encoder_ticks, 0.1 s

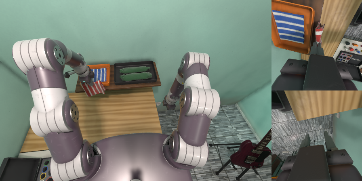R joints 16 44 32 102 92 0 162, 377 -280 1024, 4 -1 -100, 100 0 4, 50. L joints 7 38 -1 103 2 32 -98, 513 237 1221, 14 0 -99, -99 0 -14, 3. Torso joints 975. Base. Head -6 56. Camera 14 -7 1839, 55 -6 -83, -10 -99 0
2230,2553,2407,3206,3096,2048,3892,50,2124,2485,2036,3215,2073,2415,928,3,975,0,0,2048,1982,2685

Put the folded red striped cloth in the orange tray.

2231,2550,2411,3205,3096,2048,3892,50,2120,2524,2028,3162,2070,2439,934,1,975,0,0,2048,1984,2685
